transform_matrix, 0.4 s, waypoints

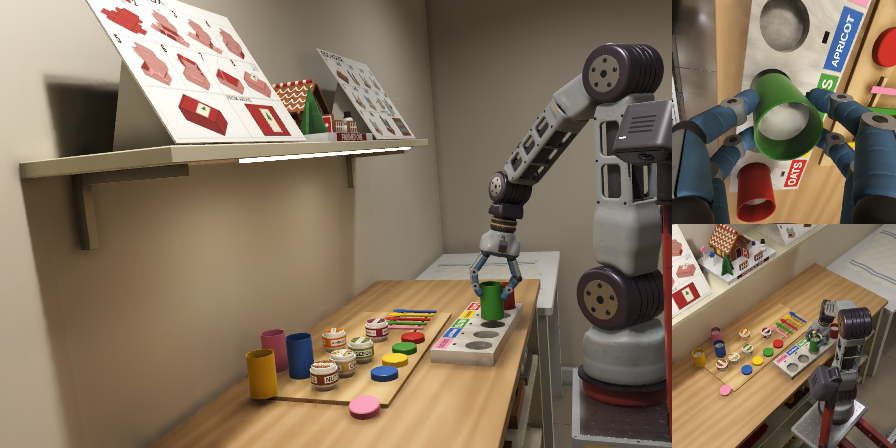R 583 -174 113, 22 6 -97, 95 19 23, 39, tips 19 -28 147, 18 27 147, -18 28 146, -18 -28 146. Base. Camera 376 1289 467, 37 -92 -11, -93 -37 -9
matrix: -0.202 0.954 0.221 0.583 0.979 0.194 0.057 -0.174 0.012 0.228 -0.974 0.113; gripper: 0.039; thumb: 0.019 -0.028 0.147; index: 0.018 0.027 0.147; middle: -0.018 0.028 0.146; ring: -0.018 -0.028 0.146
base: 0.000 0.000 0.000

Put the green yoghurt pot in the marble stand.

matrix: -0.199 0.955 0.219 0.583 0.980 0.191 0.056 -0.176 0.012 0.226 -0.974 0.105; gripper: 0.025; thumb: 0.019 -0.021 0.145; index: 0.018 0.018 0.144; middle: -0.018 0.020 0.144; ring: -0.018 -0.019 0.144
